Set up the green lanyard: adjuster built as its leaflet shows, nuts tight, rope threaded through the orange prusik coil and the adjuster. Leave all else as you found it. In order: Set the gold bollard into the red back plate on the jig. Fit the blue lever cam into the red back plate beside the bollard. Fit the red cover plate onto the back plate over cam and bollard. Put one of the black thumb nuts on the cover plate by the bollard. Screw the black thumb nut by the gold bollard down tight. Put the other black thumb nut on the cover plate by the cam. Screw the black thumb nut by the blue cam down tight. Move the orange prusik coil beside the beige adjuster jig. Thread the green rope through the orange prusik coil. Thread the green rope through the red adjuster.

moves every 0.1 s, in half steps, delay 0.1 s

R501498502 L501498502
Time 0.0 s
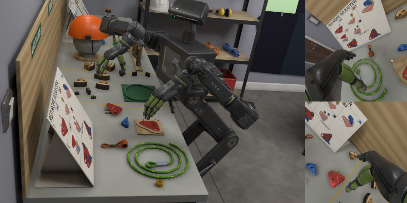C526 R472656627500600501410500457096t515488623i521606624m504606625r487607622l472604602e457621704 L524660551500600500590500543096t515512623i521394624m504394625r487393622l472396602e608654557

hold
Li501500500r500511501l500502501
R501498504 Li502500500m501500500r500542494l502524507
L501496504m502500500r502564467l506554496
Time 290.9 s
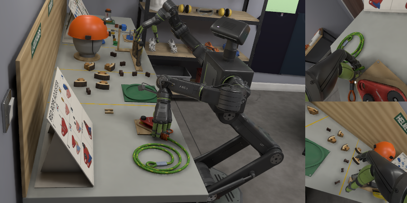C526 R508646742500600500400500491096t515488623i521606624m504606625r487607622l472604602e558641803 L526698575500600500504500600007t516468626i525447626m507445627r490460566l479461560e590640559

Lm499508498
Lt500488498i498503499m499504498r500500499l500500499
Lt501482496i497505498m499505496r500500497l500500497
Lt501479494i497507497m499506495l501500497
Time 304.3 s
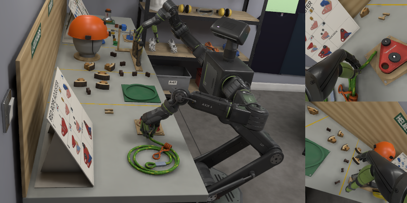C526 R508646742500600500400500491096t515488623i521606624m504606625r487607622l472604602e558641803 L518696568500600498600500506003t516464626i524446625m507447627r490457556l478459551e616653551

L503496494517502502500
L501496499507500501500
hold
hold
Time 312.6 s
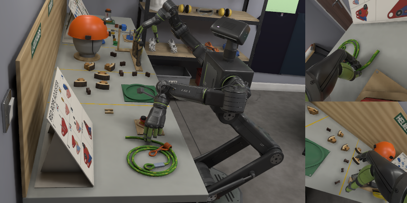C526 R508646742500600500400500491096t515488623i521606624m504606625r487607622l472604602e558641803 L518700566498600495529505596007t515469626i524448626m507448627r490460566l478461559e594640557

Lt502474492i497510496m499511494
Lt502474491m499511494r500500497
Lr500500497l500500498
Ll500500498
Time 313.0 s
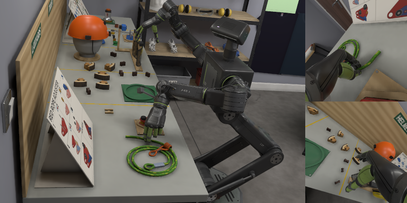C526 R508646742500600500400500491096t515488623i521606624m504606625r487607622l472604602e558641803 L518700567498600495529505596005t515467625i524447626m506447627r490460561l479461556e594640557

Lr500500497l500499498
Lr500500497l501499498
Ll500499498
Lr500499498l500499498
Ll500499498
hold
Lr499499499l500499499
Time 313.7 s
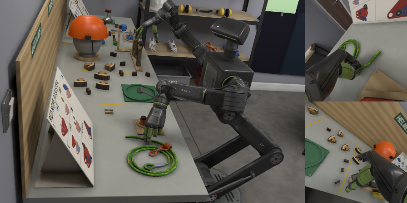C526 R508646742500600500400500491096t515488623i521606624m504606625r487607622l472604602e558641803 L518700567498600495529505596005t515467625i524447626m506447627r490459557l478458551e594640557

hold
Lr499499499
L507490498503504508500r500498499
L511478497507508517500
L515468495510510522500
L515466495511510521500
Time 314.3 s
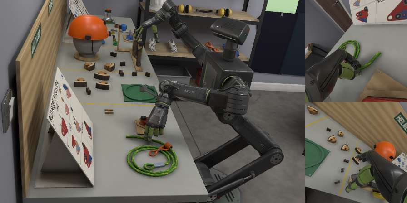C526 R508646742500600500400500491096t515488623i521606624m504606625r487607622l472604602e558641803 L519698566492600497531505595005t515467625i524447626m506447627r490457556l478458551e599642556

L512460495511514521500
L512456495511522521500
L514454494513526522500
L515454492513526522500
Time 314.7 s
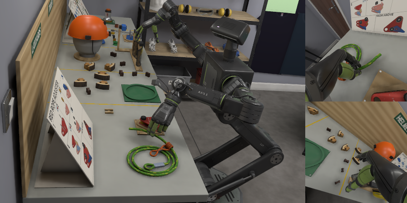C526 R508646742500600500400500491096t515488623i521606624m504606625r487607622l472604602e558641803 L521690566478597507542503591005t515467625i524447626m506447627r490457556l478458551e612648552

L514452491514526520500
L512450492517526520500
L512450492517526520500
L512452492517526518500
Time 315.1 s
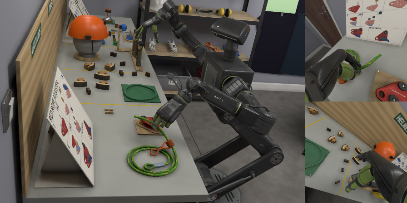C526 R508646742500600500400500491096t515488623i521606624m504606625r487607622l472604602e558641803 L524678564465590525560501580005t515467625i524447626m506447627r490457556l478458551e628659551

L512452492517526518500
L509452492518526516500
L507466495513518512500
hold
